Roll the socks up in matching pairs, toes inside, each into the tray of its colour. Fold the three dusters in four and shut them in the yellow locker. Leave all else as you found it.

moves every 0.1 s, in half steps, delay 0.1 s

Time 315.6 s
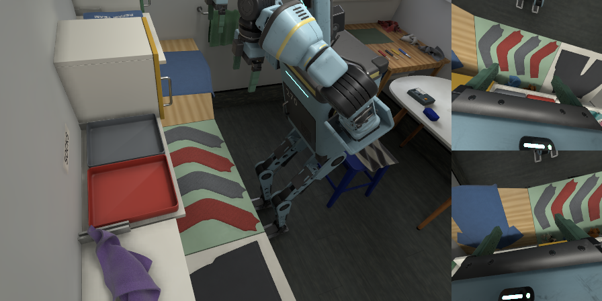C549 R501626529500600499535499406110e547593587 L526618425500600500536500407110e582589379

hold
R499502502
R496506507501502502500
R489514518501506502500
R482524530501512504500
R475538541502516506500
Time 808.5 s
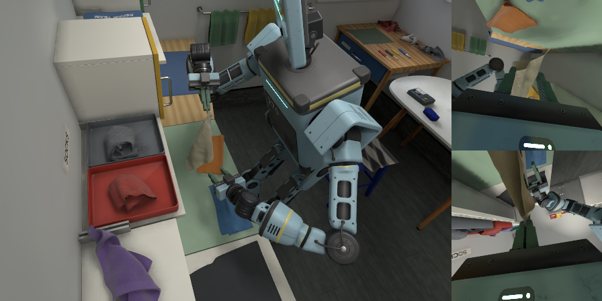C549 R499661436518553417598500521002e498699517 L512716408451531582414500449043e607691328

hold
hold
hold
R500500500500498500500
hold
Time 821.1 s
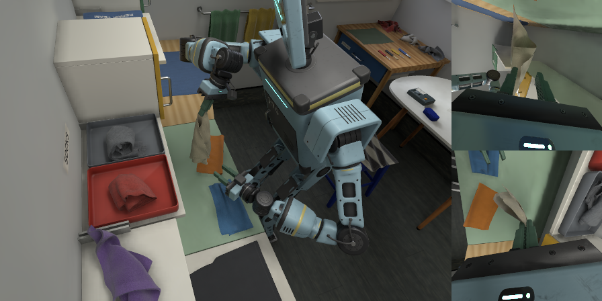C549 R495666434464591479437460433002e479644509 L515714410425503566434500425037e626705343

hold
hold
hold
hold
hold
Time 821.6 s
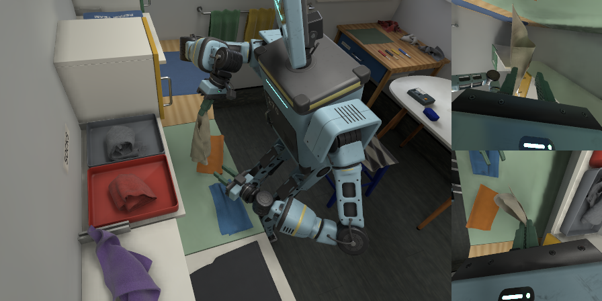C549 R495666434465591479436460434002e479643509 L515714410425503566434500425037e626705343

hold
hold
hold
hold
hold
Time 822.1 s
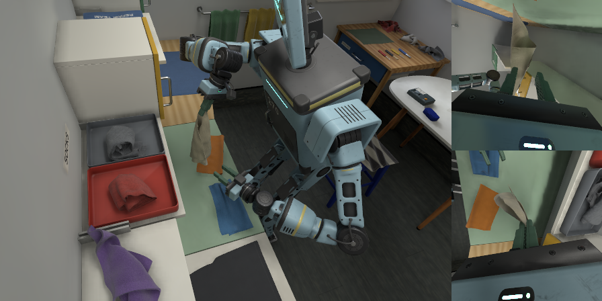C549 R495666434465591479436460434002e479643509 L515714410425503566434500425037e626705343

hold
hold
hold
hold
hold
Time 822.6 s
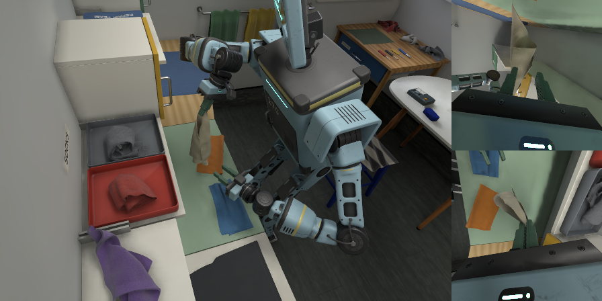C549 R495666434465591479436460434002e479643509 L515714410425503566434500425037e626705343

hold
hold
hold
hold
hold
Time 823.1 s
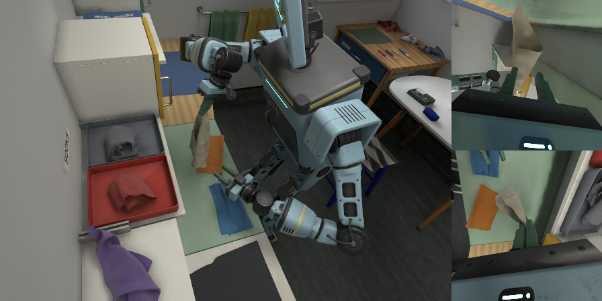C549 R495666434465591479436460434002e479643509 L515714410425503566434500425037e626705343

hold
hold
hold
hold
hold
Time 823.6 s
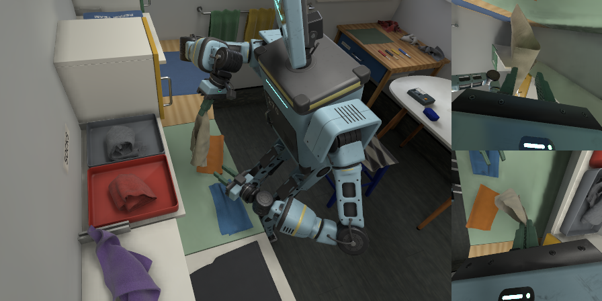C549 R495666434465591479436460434002e479643509 L515714410425503566434500425037e626705343

hold
hold
hold
hold
hold
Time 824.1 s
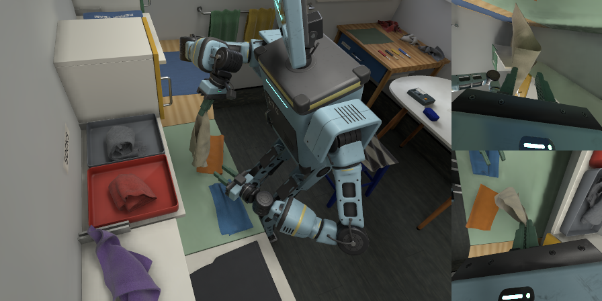C549 R495666434465591479436460434002e479643509 L515714410425503566434500425037e626705343

hold
hold
hold
hold
hold
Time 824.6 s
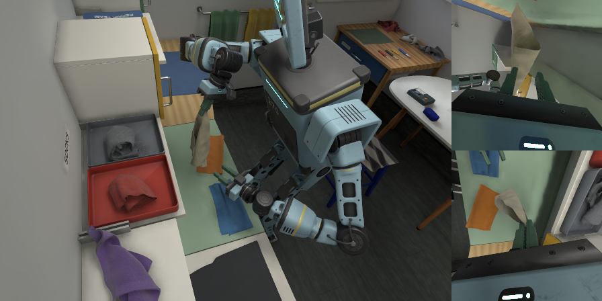C549 R495666434465591479436460434002e479643509 L515714410425503566434500425037e626705343

hold
hold
hold
hold
hold
hold
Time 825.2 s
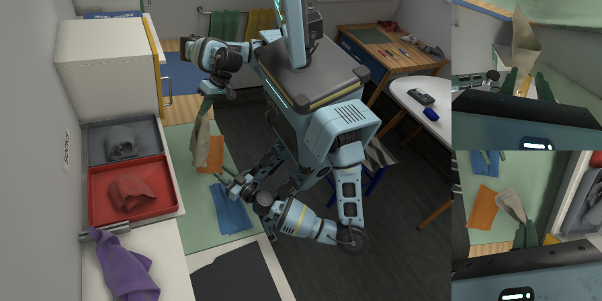C549 R495666434465591479436460434002e479643509 L515714410425503566434500425037e626705343

hold
hold
hold
hold
hold
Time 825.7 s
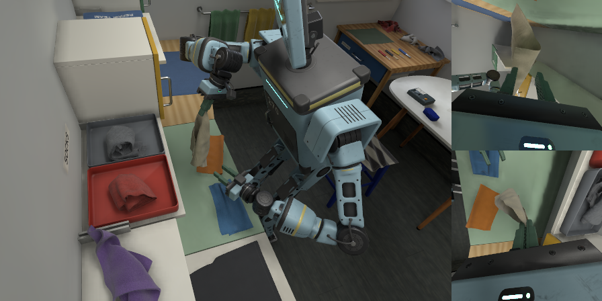C549 R495666434465591479436460434002e479643509 L515714410425503566434500425037e626705343

hold
hold
hold
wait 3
L479498494500514500497
L461496489500528500495
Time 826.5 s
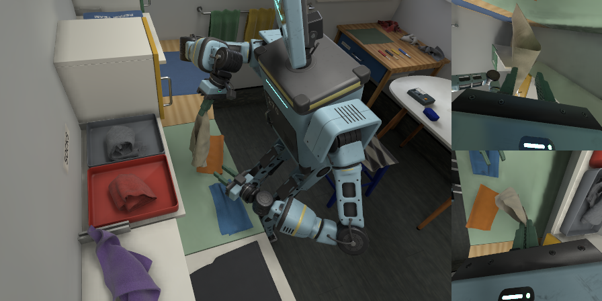C549 R495666434465591479436460434002e479643509 L515714410425503566434500425037e626705343

L454496486500532500500
L459496487500532500500
L466494489498532501500
L470494490498530501496
L471494492500528500500
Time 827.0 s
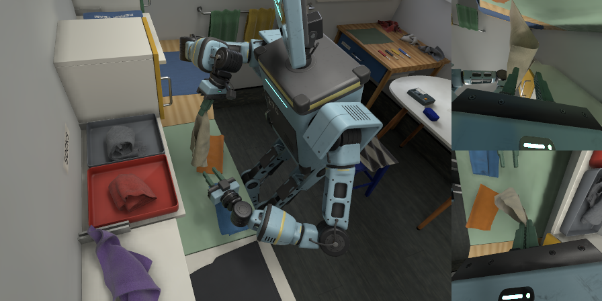C549 R495666434465591479436460434002e479643509 L505713407444503583417500444032e608707342

L472496496500526500500
L471496500500524500500e432490503
L472494504500524500497e431488506
L473494508500524500500
R500502500 L475496514498524501500
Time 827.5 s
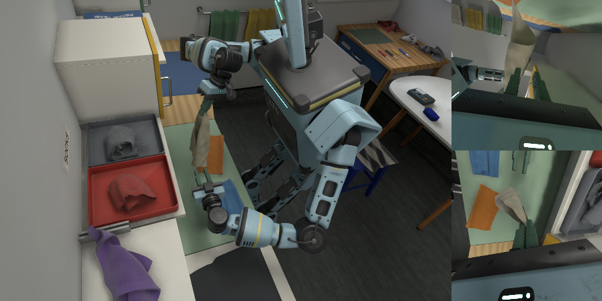C549 R495665434465591479436460434002e479643509 L496712406469503595405500469025e589706343

L477496515498524501500
L480496516500522500500
L488496510500512500500
hold
L500500500
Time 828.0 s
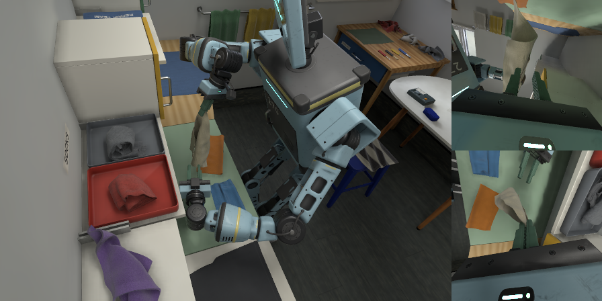C549 R495666434465591479436460434002e479643509 L490710409489503599401500489025e573703349

hold
hold
L500500500
hold
L500500500500500500497
L498502509499500504500
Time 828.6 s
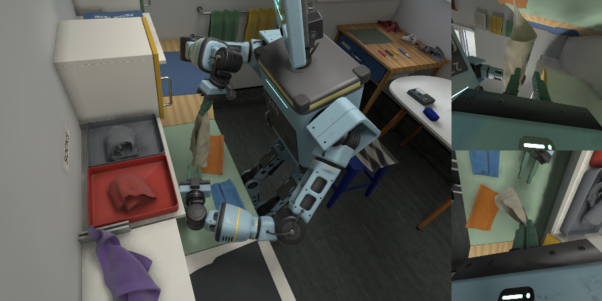C549 R495666434465591479436460434002e479643509 L490710409488503599401500488025e573703349

L494502521499502511500
L490502528498502515500
L490502528497500518500
L491502526497500520500
L492500523499500519497
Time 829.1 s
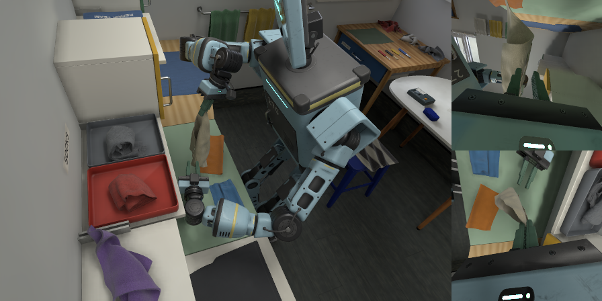C549 R495666434465591479436460434002e479643509 L488711415489504599401489489022e571705352

L494500521500500513500
L495502518
L497502518
L497502518
L498500515
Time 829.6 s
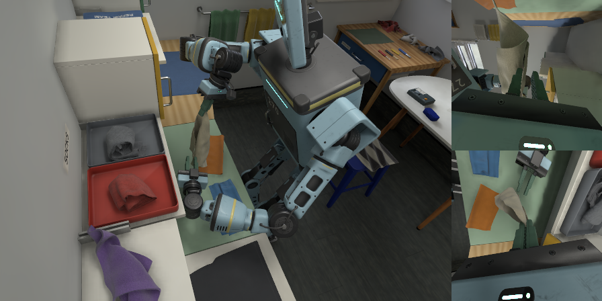C549 R495666434465591479436460434002e479643509 L487711420489503599403479490019e569706355

L498500513
L500500513e498498499
L500500513
L501500510
L501500510
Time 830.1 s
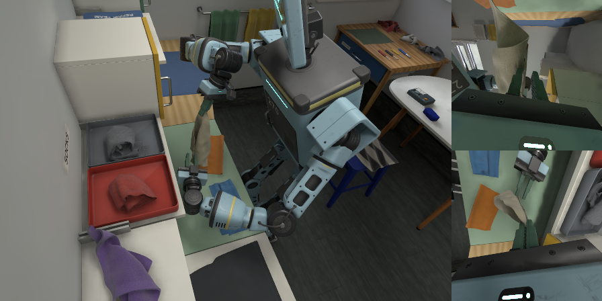C549 R495666434465591479436460434002e479644509 L486711424489503599403480490019e568706356

hold
L501500502
hold
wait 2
L500500506
L499500511
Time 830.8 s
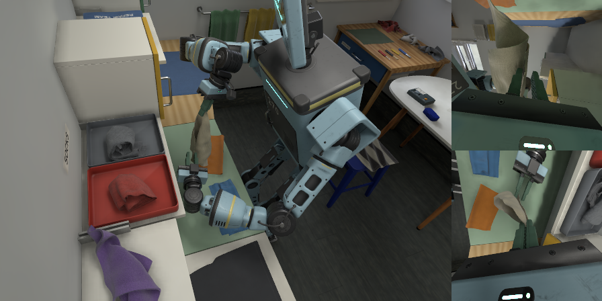C549 R495666434465591479436460434002e479643509 L486711425489503599403480490019e568707357

L500500513
L499500511
L498500507
L499500504
hold
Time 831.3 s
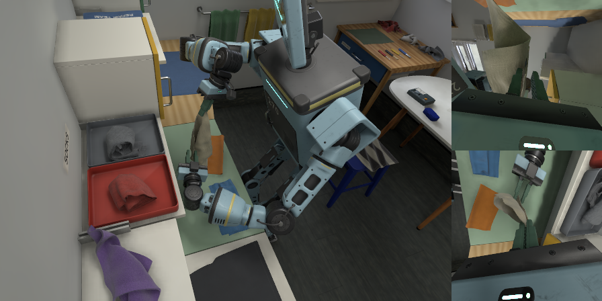C549 R495666434465591479436460434002e479643509 L486711428489503599403480490019e568707358

hold
L500502500498500501490
hold
L499500498500500500500
hold
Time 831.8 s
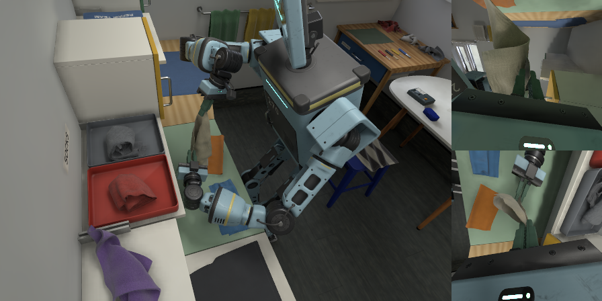C549 R495666434465591479436460434002e479643509 L486712429489504599403479490009e568707358

hold
L500500500500500500491
hold
hold
hold
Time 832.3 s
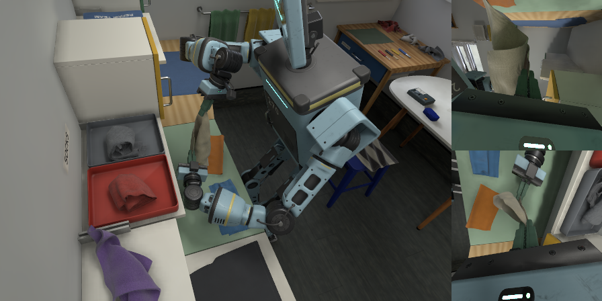C549 R495666434465591479436460434002e479643509 L486711428489504599403479490002e568707358

hold
hold
hold
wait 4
R500500500501488502500e500486513 L506496492497498497500
R500500500502474506500e500472527 L512492486493496496500
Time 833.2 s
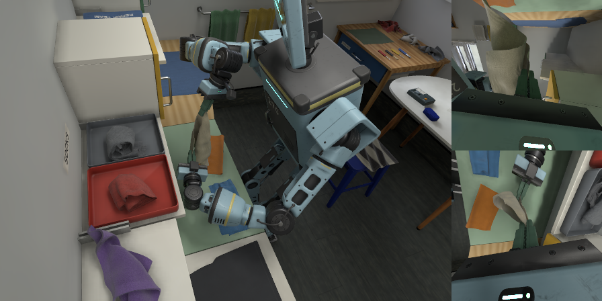C549 R495666434465591479436460434002e479643509 L486711428489504599403479490002e568707358

R502498499502468506500e501468531 L518492482491496497500
R502498499502468506500e502472529 L517492480492496494500
R499500498504470505500 L515492481494496493500
R499500498504468505500 L515490481493496496500
R499500498502468506500 L515492481492496494500
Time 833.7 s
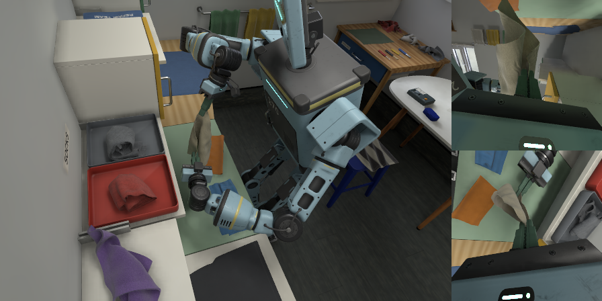C549 R495665434466590472459459418002e479637516 L490709423485511598402483487002e573705351

R502500499502468506500 L515492479492496494500
R502500499502468506500 L515490479493496496500
R501500498502468506500e501500518 L515490479493494496500
R501500498504468505500 L513492480492494494500
R499500498504468507500 L512492478492496494500
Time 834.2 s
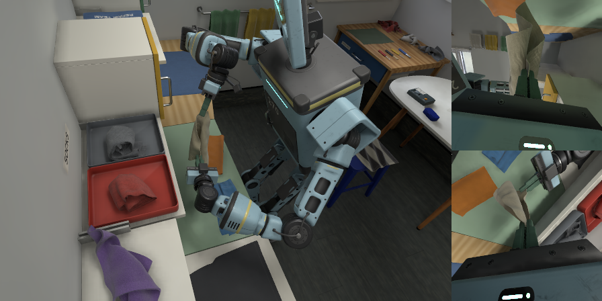C549 R495666433471589464488459409002e479639521 L494707418481520596402487484002e578701344

R499502498502470506500 L512490476492496494500
R501500498502470506500 L510490476490496495500e512474471
R501500498500468508500 L510490476490496495500
R499502498499468511500e500522513 L511490474488496493500
R499504496497468511500 L510492472488494493500
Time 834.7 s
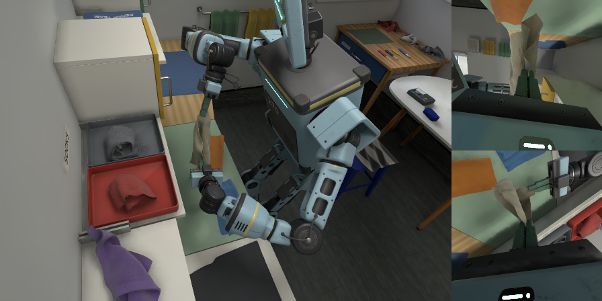C549 R496666433477588458518462409002e479641524 L497704411479529593402490481002e582695337

R499506496497468511500 L510492472488494493500
R498508494497468511500 L510490472487496491500
R498510494497468511500 L510490472487496491500
R498512494499468511500 L510490472488496493500
R498514494499468511500 L512492471488496493500
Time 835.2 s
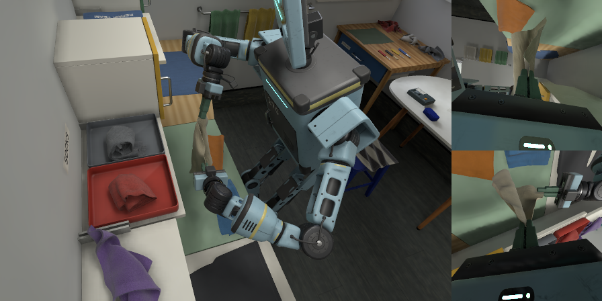C549 R495668431482585450549463421002e480646528 L500701404477542588403495477002e585688330

R498514494497468511500 L510490472488494493500
R498514494497468511500 L510490472487494491500
R500514492497468511500 L510490472485496492500
R500516492497468511500 L509490472486496494500
R498516494499466511500 L509492474488494493500
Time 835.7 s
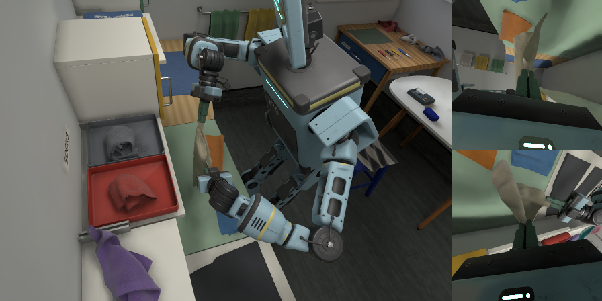C549 R495671430490582444574468440002e480651532 L503699396476554581404498473002e588681326

R498514494499468511500 L510492476488494493500
R498514494496470514500 L508490477486496496500
R498514492494472516500 L506490479483498499500e503472489
R498516492495472518500 L506492479481496499500
R498516492495472518500 L506490479482496501500
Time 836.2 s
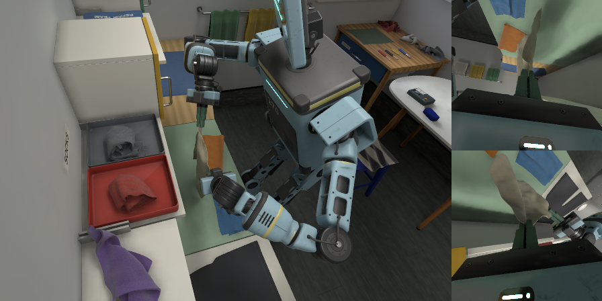C549 R494676428497580440591477466002e481655534 L506696389475566571405498469002e590675323

R500518492494472516500 L508490479484496501500
R499518490494472516500e502508508 L506490479482496501500
R497518490493472519500 L505492482481498499500
R497518490493472519500 L504492480481496499500
R499520490494472516500 L506490479482496501500
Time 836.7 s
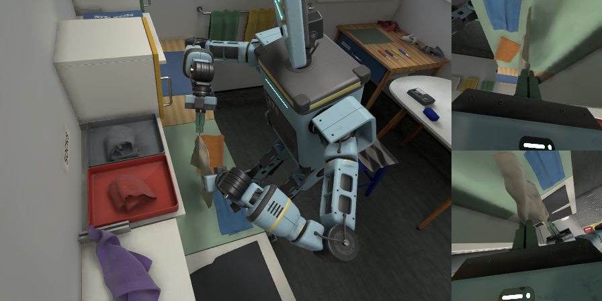C549 R494681425501576435599493493002e482659536 L508693384473577558406492467002e590669320

R499520490494472516500 L507490481484496501500
R499520490495472518500 L506490484484496501500
R499522490495472518500 L506490484482498501500
R499522488495472518500 L504490484481498499500
R499522490494476516500 L504490484484496501500
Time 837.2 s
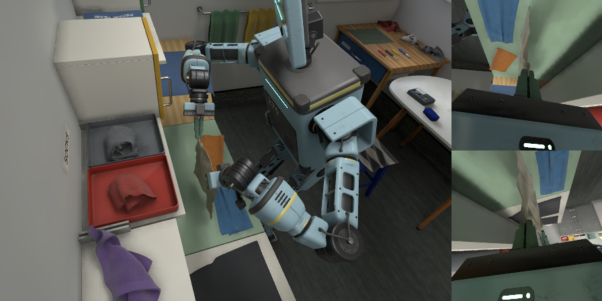C549 R493686422507573432598509520002e483663536 L509691378470585543407485466002e590665319

R500514494497484509500 L502494491490498501500
L501498498
hold
hold
hold
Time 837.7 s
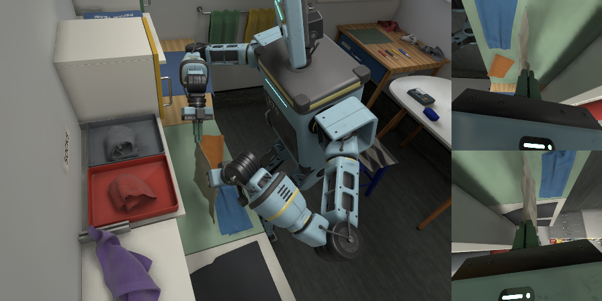C549 R493689421510572431594517531002e483665535 L510689376470588536408482466002e589663319

hold
hold
hold
hold
hold
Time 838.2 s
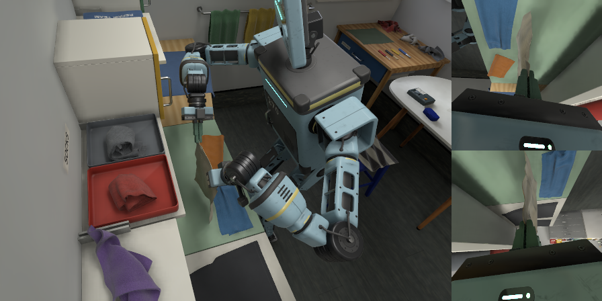C549 R493689421510572431594517531002e483665535 L510689376470588536408483466002e589663319

hold
hold
hold
hold
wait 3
R501506496495498506500 L502512491497498505500
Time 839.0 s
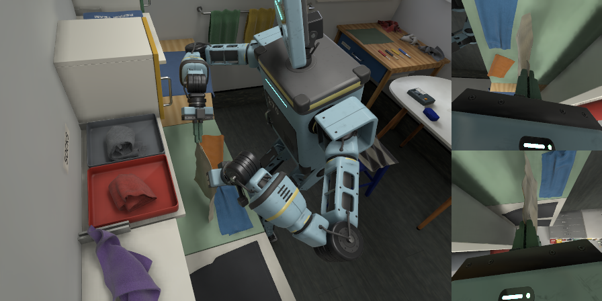C549 R493689421510572431594517531002e483665535 L510689376470588536408483466002e589663319

R502512491491496513500 L504524484497498509500
R502516491491494513500 L506528484497500511500
R500514492491494513500 L506526484495500512500
R498514494491496513500 L502524487495498512500
R499512496491496513500 L499520490495500512500
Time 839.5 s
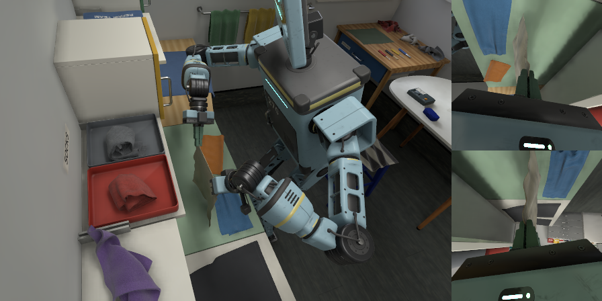C549 R494692419505567426590529533002e484668536 L511696373462587532410473466002e596664318

R495512497490496515500 L496518493494500516500
R489512497489498518500 L490516495493500519500
R482512497489498518500e507510510 L483512492493500519500
R477512494489498520500e505508509 L479510492493500519500
R472512491489498520500 L474510489494498521500
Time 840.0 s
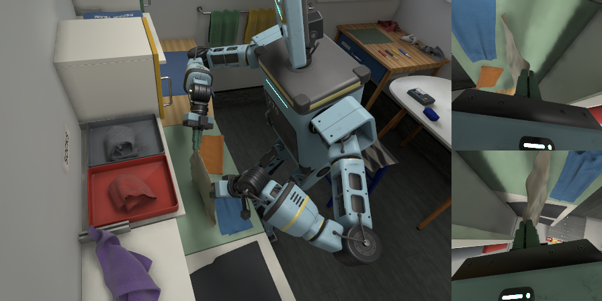C549 R491696417498560420583546532002e486672538 L508700371449581528415458468002e602665318

R471512492489500518500 L474512489494498521500
R471512492489500518500 L474512489491500519500
R471514492491498517500 L474514489493500519500
R472518491492498515500 L474516489494500516500
R475520493491498513500 L476522488495500512500
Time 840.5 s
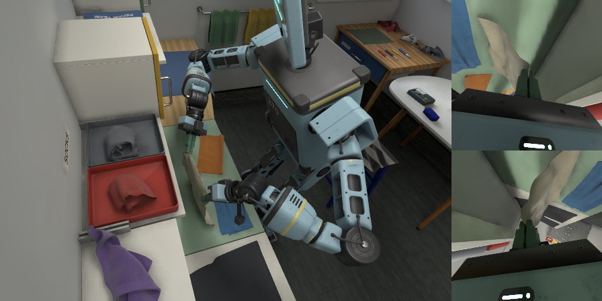C549 R484700414490551414574562528002e488675540 L501704368435573523424441471002e604668319

R473524493493498511500 L476524488497498509500
R471528494492498509500 L474528489497498509500
R472530491492498509500 L474530489497500511500
R472532491493498511500 L474532489497500511500e493514506
R471534492493498511500 L473534487495498510500
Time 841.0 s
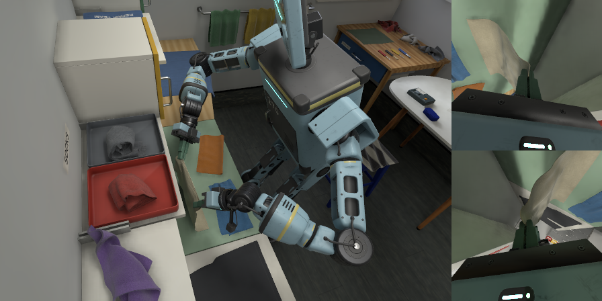C549 R477707412488543410567570525002e489679539 L494711366428567521430433473002e602673320

R471532494495498510500 L474532489497498509500
R480522497 L484522494497500505500
R492506500499500502500
hold
R499500502
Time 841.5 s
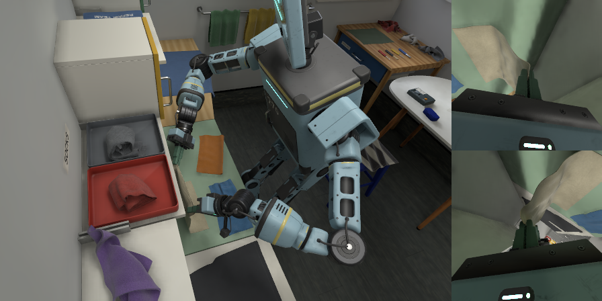C549 R473712410488539409562575524002e489681537 L490716364425564519434429475002e601677322

hold
hold
hold
R474516489503502497500 L477518486
R449534477505504494500 L456534478501500498500
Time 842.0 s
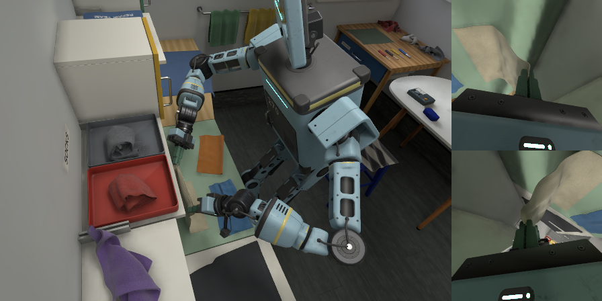C549 R472713410488539409562575524002e490681537 L489717364425563519434429475002e601677322

R445538475506504492500 L453540476
R454534478506504492500 L463536480501498498500
R466528485505506494500 L473530485501498496500
R474526491505506496500 L480524489501500496500
R481524493507504494500 L488522493501500498500
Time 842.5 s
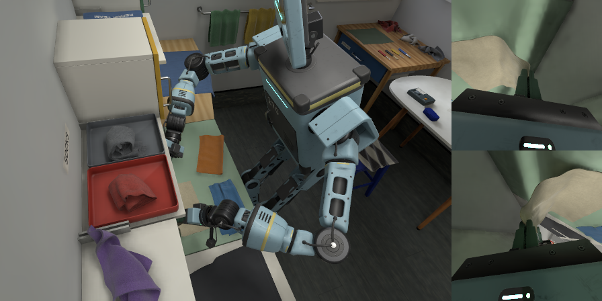C549 R462721404487544411567570525002e484674526 L480726359427565519432431474002e592681325

R492518494507504494500 L496518495501500498500
R506516500507504494500 L506514500501500496500
R517514508508504493500 L516510506501500496500
R527508513508504493500 L526510511501500496500
R533510513508504493500 L533510511503500495500
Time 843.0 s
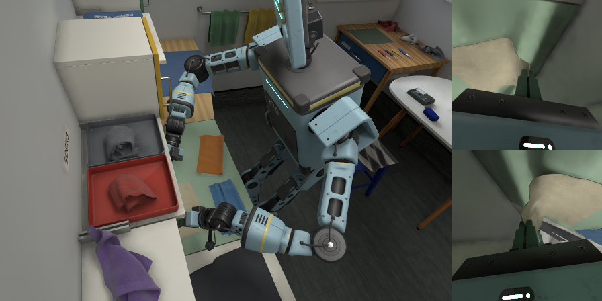C549 R461727404487550415572564527002e485675523 L480730359429568520430434473002e591682325

R533512511507504494500 L530510510
R531516512507502494500 L528514509501500498500
R529522512508502493500 L526518509501500498500
R528522510508502491500 L526520509501500498500
R528524510506504492500 L526522509
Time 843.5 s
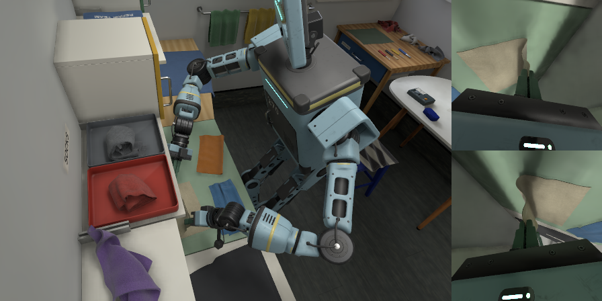C549 R470731407488558419577557529002e487681527 L488734362431570521427437472002e597682324

R526524509507502494500 L523522508501500498500
R524524510507502494500 L521520508
R523522508504502493500 L519520507499500498500
R521524508503500495500 L518520505499500498500
R519524507503500495500 L518520505
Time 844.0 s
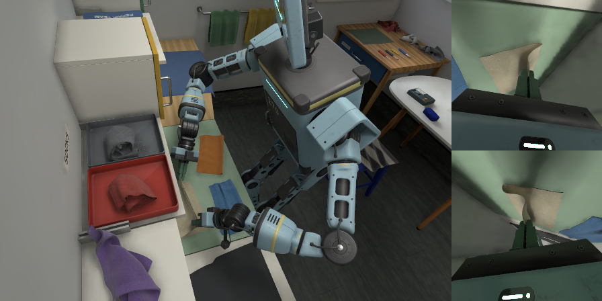C549 R477738410490562423581550530002e490685528 L494740364433571522426439472002e600683325

R519526507505500494500 L516522506501500498500
R519524507505500494500 L514520504
R509514503 L507510504
L504504501
L500500500
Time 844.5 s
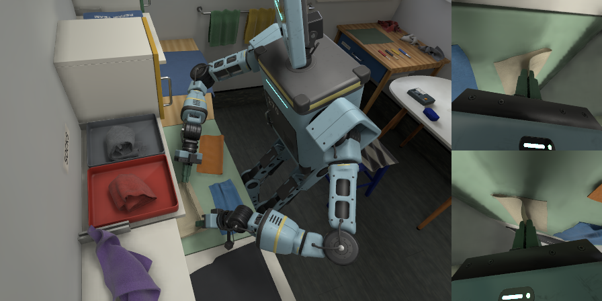C549 R481743411492565424583547531002e491688529 L498745365434572522425440472002e603685325

hold
hold
R504506501499502498500 L506504500
R511512501501502498500 L515510502
R513516500501500498500 L517512501
R510514499 L515512502
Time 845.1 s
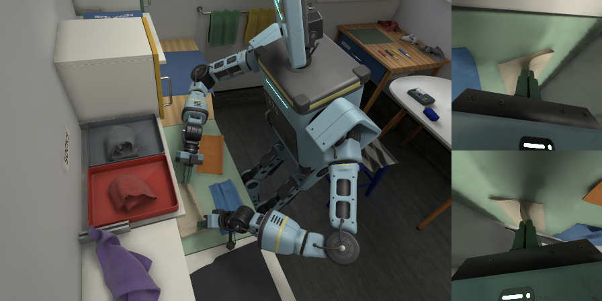C549 R483745411492565424583546531002e492689529 L500746366434572522425440472002e604685325

R506514500 L511512503
R505514503 L509510503498500501500
R505512503 L509510503
R503512503 L509510503499500502500
hold
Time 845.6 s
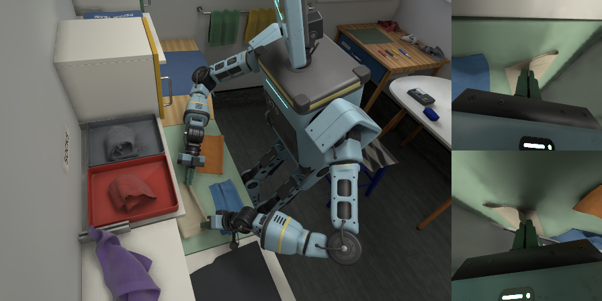C549 R484748412493565424584545531002e494692528 L503749366434572521425439472002e606686326

L502502499
R500500500
hold
R500500500500500500510 L500500500500500500510
R501500502500500500506 L500500500500500500506
R501498502500500500504 L500498500500500500509
